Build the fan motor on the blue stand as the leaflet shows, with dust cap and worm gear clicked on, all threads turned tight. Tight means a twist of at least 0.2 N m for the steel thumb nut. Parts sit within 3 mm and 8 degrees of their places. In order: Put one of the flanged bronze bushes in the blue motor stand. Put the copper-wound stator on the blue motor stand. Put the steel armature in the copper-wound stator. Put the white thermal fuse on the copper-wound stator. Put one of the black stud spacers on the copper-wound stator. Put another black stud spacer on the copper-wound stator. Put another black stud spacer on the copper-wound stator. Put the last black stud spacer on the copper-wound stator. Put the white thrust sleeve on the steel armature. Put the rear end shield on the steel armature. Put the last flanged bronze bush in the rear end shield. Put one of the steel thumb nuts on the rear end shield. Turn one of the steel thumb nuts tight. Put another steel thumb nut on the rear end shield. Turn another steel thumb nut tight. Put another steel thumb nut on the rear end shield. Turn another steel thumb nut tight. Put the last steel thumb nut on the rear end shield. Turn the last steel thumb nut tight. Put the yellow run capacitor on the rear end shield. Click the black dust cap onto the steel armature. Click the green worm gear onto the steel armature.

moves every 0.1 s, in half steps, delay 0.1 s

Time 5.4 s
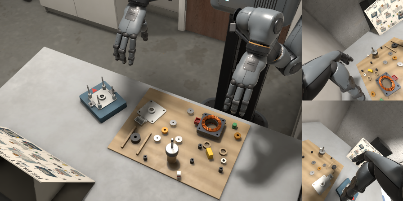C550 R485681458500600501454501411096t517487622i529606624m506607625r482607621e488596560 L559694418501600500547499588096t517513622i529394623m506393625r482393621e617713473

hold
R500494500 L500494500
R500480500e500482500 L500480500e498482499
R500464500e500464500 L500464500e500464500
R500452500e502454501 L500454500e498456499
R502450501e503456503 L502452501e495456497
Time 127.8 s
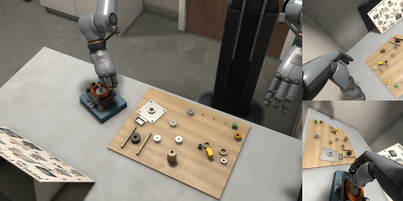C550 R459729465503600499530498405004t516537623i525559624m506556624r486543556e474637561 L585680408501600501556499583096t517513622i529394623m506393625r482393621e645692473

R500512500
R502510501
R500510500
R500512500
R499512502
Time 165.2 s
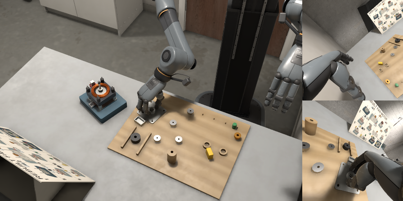C550 R495750451499600498416498446023t516524624i525564624m506565624r487540567e508690555 L585680408500600501556499583096t517513622i529394623m506393625r482393621e646692473

Rt501504499i500499500m500499500
Rt501509498i500498499m500497499r500500498
Rt502515496i500495498m500495497r500500497
Rt502516496i500494498m500494497r500500497
Rt502516496i499493498m500493497r500500497
Rr500500497
Rr500500497
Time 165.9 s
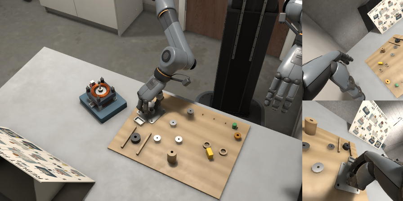C550 R495750451499600498416498446019t517527623i525562624m506563624r487540563e508690554 L585680408500600501556499583096t517513622i529394623m506393625r482393621e646692473

Rr500500497
hold
Rr500501497
R499502502
R499490502
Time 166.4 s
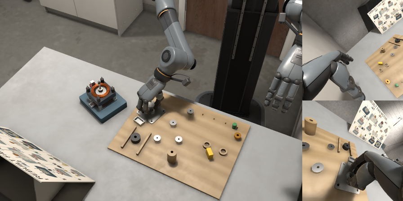C550 R495750451499600498416498447019t517527623i525562624m506563624r487540559e508690554 L585680408500600501556499583096t517513622i529394623m506393625r482393621e646692473

R498474501r500501499e489492501
R496456501500494500500
R491448502500486500500
R482450506500476500500
R473454507500468500500
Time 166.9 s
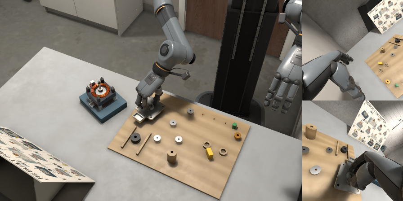C550 R494744451499600499417498444019t517527623i525562624m506563624r487542557e505688556 L585680408500600501556499583096t517513622i529394623m506393625r482393621e646692473

R468462510500464500500
R466464510500462500500
R464466511500462500500
R464468511500462500500e450428526
R462470511500462500500
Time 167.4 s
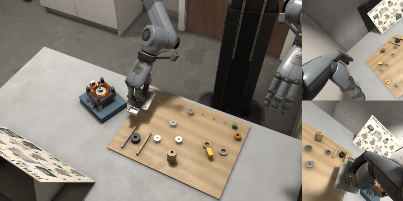C550 R486733454499600499439498421019t517527623i525562624m506563624r487542557e493674564 L585680408500600501556499583096t517513622i529394623m506393625r482393621e646692473

R461468512500462500500
R461468512500462500500
R460470510500462500500
R460470510500462500500t500514497r500501500
R460470512500462500500e460380479
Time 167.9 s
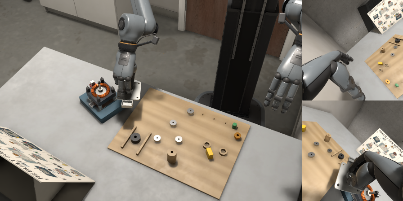C550 R475725457499600498474498403019t517527623i525562624m506563624r487542557e480652568 L585680408500600501556499583096t517513622i529394623m506393625r482393621e646692473

R460472512500462500500e463360459 Le498500499
R460474512500462500500e473350439
R469480508500472500500e486376428
R476488504500480500500e496418439
R482494504500484500500e499464467
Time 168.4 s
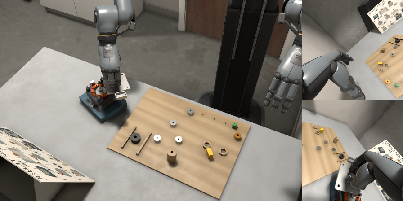C550 R465719460499600498505498400019t516527624i525562624m506563624r486543557e473617556 L585680408501600501556499583096t517513622i529394623m506393625r482393621e646692473

R482492506500486500500t502515496e499508504
R477490508501480498500e499548533
R467494514501470498500
R459496514501464498500
R457498513500466500500
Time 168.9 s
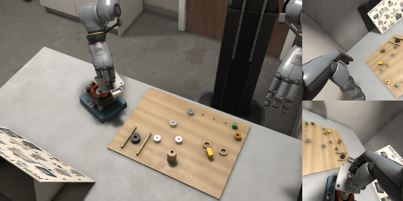C550 R458716462500600497526498403019t516527624i525562624m506563624r486543557e473622557 L585680408500600501556499583096t517513622i529394623m506393625r482393621e645692473

R464502511500472500500
R472510511500482500500
R481510507500492500500
R491506504
hold
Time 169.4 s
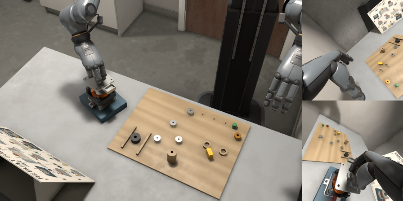C550 R449718464501600497545497411019t516527624i525562624m506563624r486543557e473636558 L585680408500600501556499583096t517513622i529394623m506393625r482393621e645692473

R500498500
hold
hold
hold
R499502502503502497500
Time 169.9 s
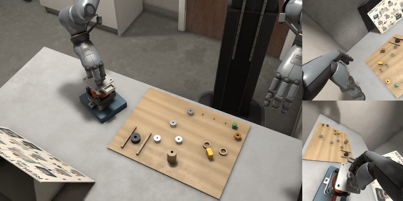C550 R448718465501600497546497411019t516527624i525562624m506563624r486543557e473636557 L585680408500600501556499583096t517513622i529394623m506393625r482393621e645692473

R499504504506506491500
R499506504
R501510502
R500510500
R500510500t503514496
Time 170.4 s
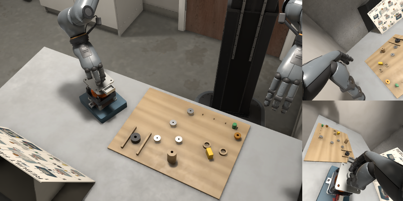C550 R448720465505600500543498410019t516527624i525562624m506563624r486543557e472638556 L585680408501600501556499583096t517513622i529394623m506393625r482393621e645692473

R501512502
R499512502
R500510500
R501508498
R500510500e499500496
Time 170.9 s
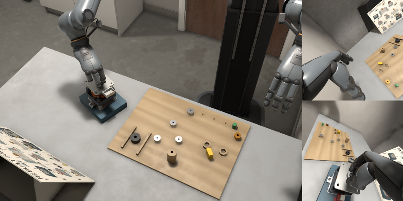C550 R448723465505600500543498410019t517527624i525562624m506563624r486543557e473640556 L585680408501600501556499583096t517513622i529394623m506393625r482393621e645692473

R502510501
R500510500
R500510500
R500510500
R502510501
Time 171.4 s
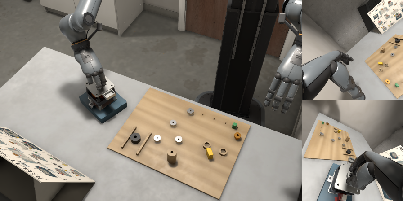C550 R448726465505600500543498410019t517527624i525562624m506563624r486543557e473641555 L585680408501600501556499583096t517513622i529394623m506393625r482393621e645692473

R502510501
R500498500
hold
hold
Rt500514497
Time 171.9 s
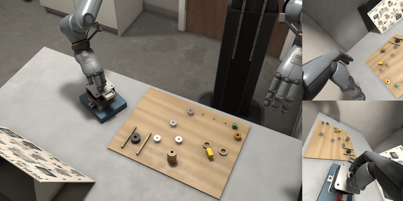C550 R448727465505600500543498410019t517527623i525562624m506563624r486543557e473642555 L585681408501600501556499583096t517513622i529394623m506393625r482393621e646692473

hold
hold
hold
R501502498
hold
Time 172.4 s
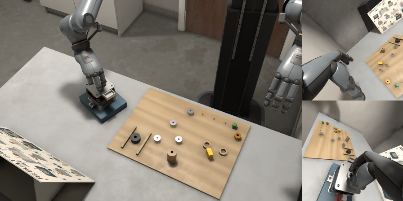C550 R448727465505600500543498410019t516527624i525562624m506563624r486543557e473642555 L585680408500600501556499583096t517513622i529394623m506393625r482393621e645692473

R502502499
hold
R503502503
hold
R501502504
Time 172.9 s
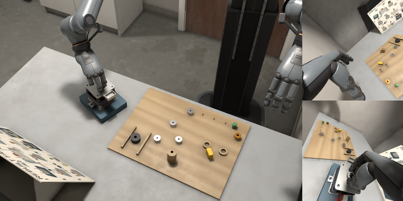C550 R448728465505600500543498410019t516527624i525561624m506563624r486543557e473643555 L585680408501600501556499583096t517513622i529394623m506393625r482393621e645692473

R499502504
R497502503
R498502501
R498502499
R498502499
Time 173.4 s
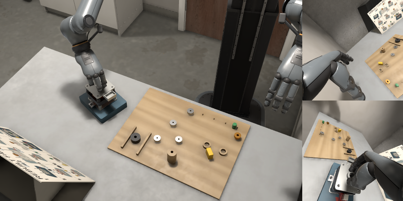C550 R448729465505600500543498410019t516527624i525561624m506564624r486543557e473643555 L585680408500600501556499583096t517513622i529394623m506393625r482393621e646692473

R499502498t502514496m500492497
R501502498
hold
R501500502
R501500502
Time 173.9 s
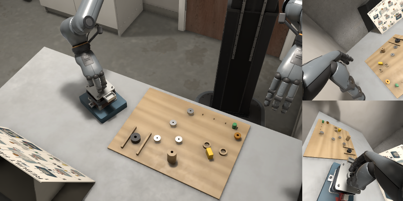C550 R448729465505600500543498410018t516527624i525561624m506564624r486543557e473644554 L585680408501600501556499583096t517513622i529394623m506393625r482393621e645692473

hold
hold
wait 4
Rt502509498i500496499m500495498
Rt500501500i500499500m500499500
Rt500499500i500501500m500501500
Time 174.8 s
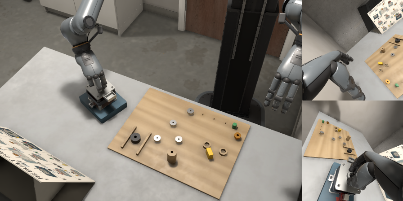C550 R448729465505600500543498410019t516527624i525561624m506564624r486543557e473644555 L585680408500600501556499583096t517513622i529394623m506393625r482393621e645692473

Rt500499500i500502500m500502500
Rt500499500i500502500m500502500
Rt500498500i500503500m500502500
Rt500497500i500503500m500503500
Rt500498500i500504500r500499503
Rt501500500i500504500r500498506
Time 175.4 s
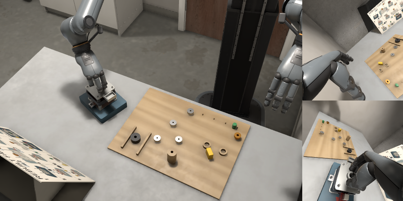C550 R448729465505600500543498410027t516523624i525566625m506568625r486543557e473644555 L585680408500600501556499583096t517513622i529394623m506393625r482393621e645692473

Rr500498507
Rr500499506
hold
R500494500r500500502
R502482501
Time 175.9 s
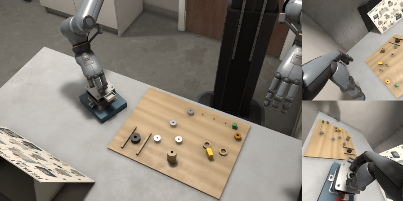C550 R448729465505600500543498410029t517524624i526569625m506569625r487541565e473644555 L585680408500600501556499583096t517513622i529394623m506393625r482393621e645692473

R504466499i500501500m500501500r500500501
R507448498
R519444493
R544468483
R569494473e497474497
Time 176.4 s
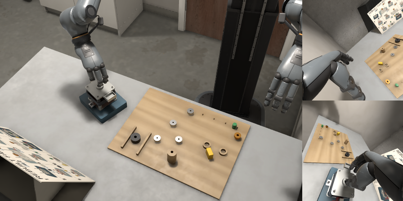C550 R451718464504600500543498410030t517524624i526570625m506570625r487541566e472637557 L585680408501600501556499583096t517513622i529394623m506393625r482393621e645692473

R588510466500498500500e495476488
R599516462500496500500e493482480 Le502500501
R602518461499496502500
R602520461
R604520459499498502500
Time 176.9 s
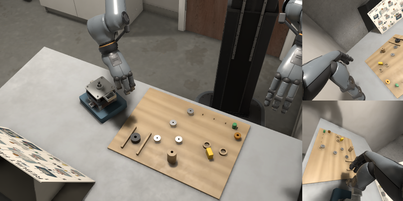C550 R473721456504600501545499411030t517524624i526570625m506570625r487541566e471631553 L585680408501600501556499583096t517513622i529394623m506393625r482393621e646692473

R604518459500496500500
R603518461
R603518461499498502500
R604518459
R604518459498498501500
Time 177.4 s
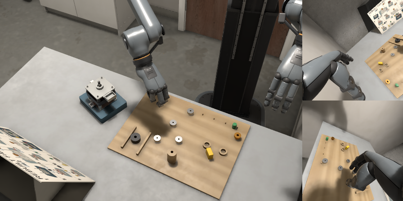C550 R505727444503600501548500412030t517524624i526570625m506570625r487541566e471644546 L585680408501600501556499583096t517513622i529394623m506393625r482393621e646692473

R604520459498496501500
R602518459499496502500
R602518459499496502500
R603518461
R603520461498498501500
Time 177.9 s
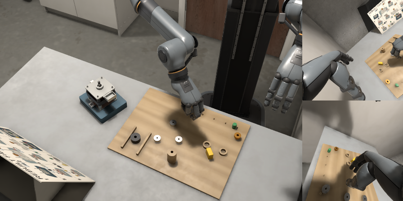C550 R533732434501600501550500414030t517524624i526570625m506570625r487541566e480668535 L585680408501600501556499583096t517513622i529394623m506393625r482393621e646692473

R603520461
R603518461500496500500
R602520461500496500500
R597522462
R581522470499498502500
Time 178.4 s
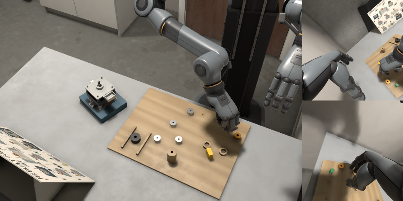C550 R561737423501600501553500415030t517524624i526570625m506570625r487541566e495683519 L585680408501600501556499583096t517513622i529394623m506393625r482393621e646692473

R553518479
R530514489498500499500
R511508497
hold
hold
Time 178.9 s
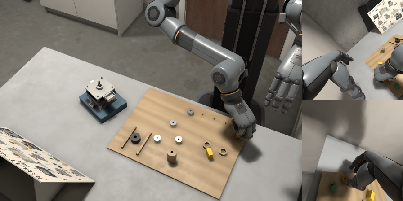C550 R571741419500600500553500415030t517524624i526570625m506570625r487541566e505688511 L585680408501600501556499583096t517513622i529394623m506393625r482393621e646692473

hold
R499508502
R501518504
R500532506
R500540506
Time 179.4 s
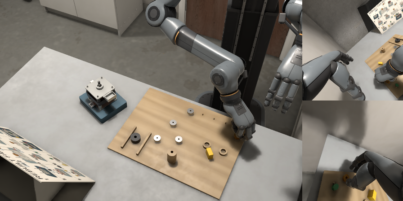C550 R571743420500600500553500415030t517524624i526570625m506570625r487541566e505688512 L585680408500600501556499583096t517513622i529394623m506393625r482393621e646692473

R501534504
R499522502
R500512500
hold
R500500500
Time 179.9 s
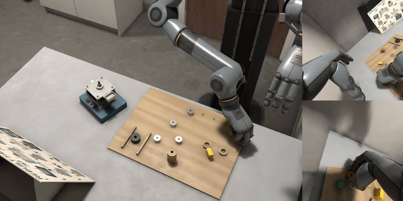C550 R572750420500600500553500415030t517524624i526570625m506570625r487541566e507690513 L585680408500600501556499583096t517513622i529394623m506393625r482393621e646692473

Rt500504500i500497500m500497500
Rt500506500i500495500m500494500
Rt500506500
Rt500505500i500495500m500494500
Rt500505500i500495500m500494500
Rt500500499i500497500m500499500
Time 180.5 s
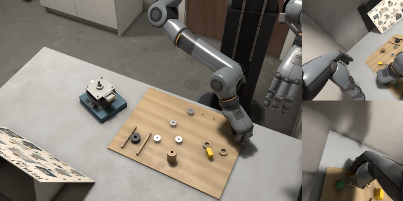C550 R571750420500600500553500415018t517530624i525565625m506564625r487541566e507690513 L585680408500600501556499583096t517513622i529394623m506393625r482393621e646692473

Rt501506498i500498499m500498498
Rt501512496i500497498m500496497r500500497
Rt501515496i500495498m500494497
Rr500500497
Rt501512497i499494499r500500497
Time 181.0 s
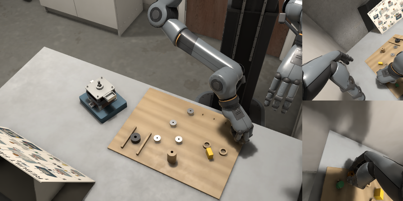C550 R571750420500600500553500415015t517532623i525564624m506562624r487541564e507690513 L585680408500600501556499583096t517513622i529394623m506393625r482393621e646692473

Rr500500497
Rr500500497
hold
Rr500501497
R500498500
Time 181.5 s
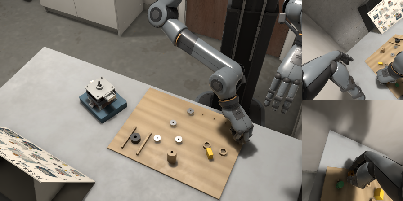C550 R571750420500600500553500415015t517532623i525564625m506562624r487541560e507690513 L585680408500600501556499583096t517513622i529394623m506393625r482393621e646692473

R500486500
R496472501r500501498
R477460508500502500500
R454454519500506500500
R430458529500512500500
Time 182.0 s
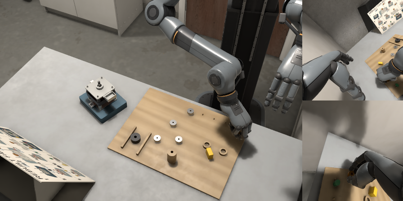C550 R568743421500600500552500415015t517532623i525564625m506562624r486542556e505689514 L585680408500600501556499583096t517513622i529394623m506393625r482393621e646692473

R412464534500518500500
R403472536501522498500
R403476536500524500500
R403478536500524500500
R403480536500522500500
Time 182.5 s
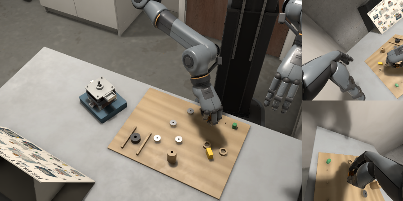C550 R544735431501600499535499406015t517532623i525564625m506562624r486542556e493683530 L585680408500600501556499583096t517513622i529394623m506393625r482393621e646692473

R401480538500522500500
R403480538500522500500
R401480538500524500500
R403480538500524500500
R403480538500522500500
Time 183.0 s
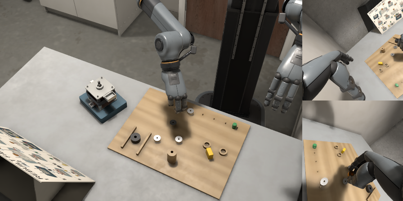C550 R517730440502600499514498401015t517532623i525564625m506562624r486542556e484672548 L585680408500600501556499583096t517513622i529394623m506393625r482393621e646692473

R401480536500522500500
R401478536500522500500
R401480538499524502500
R403480538499524502500t500511497i500493498
R403480538500522500500
